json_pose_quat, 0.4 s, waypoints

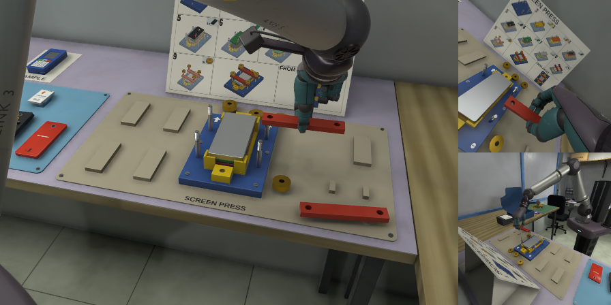R 625 -8 108, 0 0 -100, 83 55 0, 18, tips 15 30 124, 23 64 125, 7 63 125, -10 43 56, -22 42 51. Camera 105 -317 503, 58 53 -62, 68 -73 2
{"arm": {"position": [0.625, -0.008, 0.108], "rotation": [0.002, -0.474, -0.881, 0.000], "gripper": 0.018, "thumb": [0.015, 0.030, 0.124], "index": [0.023, 0.064, 0.125], "middle": [0.007, 0.063, 0.125], "ring": [-0.010, 0.043, 0.056], "little": [-0.022, 0.042, 0.051]}}

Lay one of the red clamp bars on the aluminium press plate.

{"arm": {"position": [0.614, 0.100, 0.105], "rotation": [0.001, -0.491, -0.871, -0.003], "gripper": 0.003, "thumb": [0.017, 0.051, 0.117], "index": [0.022, 0.054, 0.122], "middle": [0.006, 0.054, 0.121], "ring": [-0.011, 0.043, 0.056], "little": [-0.021, 0.041, 0.051]}}
